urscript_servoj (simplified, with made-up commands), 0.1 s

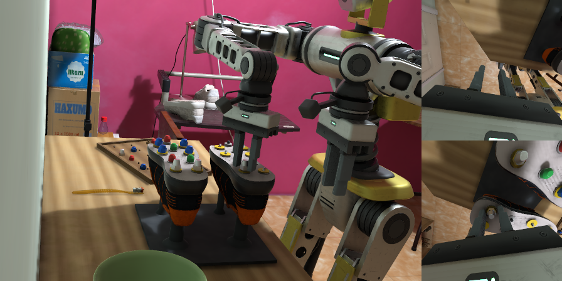R joints 92 -3 -95 88 -87 85 -120, 364 100 991, 0 0 -100, 51 -86 0, 27. L joints 45 83 -34 123 -88 102 30, 330 359 1047, 0 0 -100, -14 -99 0, 30. Torso joints 462. Base. Camera 892 1043 1350, -41 -87 -28, -91 39 12
right: servoj([1.6120, -0.0518, -1.6663, 1.5282, -1.5239, 1.4752, -2.0986])
right: rq_move(192)
left: servoj([0.7896, 1.4479, -0.5941, 2.1485, -1.5325, 1.7822, 0.5196])
left: rq_move(184)
set_torso([0.462])
set_base([0.000, 0.000, 0.0000])

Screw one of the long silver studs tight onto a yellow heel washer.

right: servoj([1.6071, -0.0508, -1.6612, 1.5287, -1.5292, 1.4805, -2.4300])
set_base([0.000, 0.000, -0.0002])
